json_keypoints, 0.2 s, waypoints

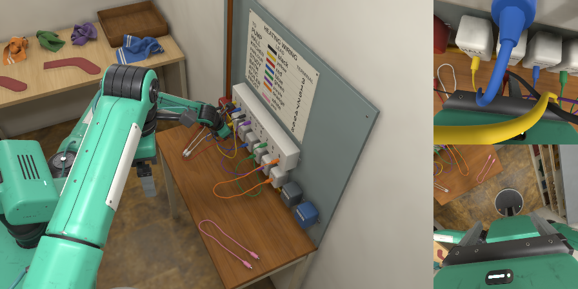R 348 6 1533, 0 0 -100, 0 -100 0, 110. L 651 600 958, 55 16 -82, 27 -96 0, 14. Base. Camera 417 -467 2110, 10 66 -74, 99 -16 -1
{"right": {"points": [348.8, 5.7, 1653.0, 348.4, 70.5, 1532.9, 348.5, -59.5, 1533.1]}, "left": {"points": [585.1, 581.3, 1055.8, 655.8, 584.0, 957.5, 646.8, 616.3, 957.6]}, "base": [0.0, 0.0, 0.000]}

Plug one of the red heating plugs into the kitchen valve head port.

{"right": {"points": [348.4, 5.5, 1653.1, 348.1, 70.4, 1533.1, 348.2, -59.6, 1533.2]}, "left": {"points": [594.0, 584.5, 1057.5, 662.6, 593.3, 958.9, 657.1, 612.9, 958.9]}}
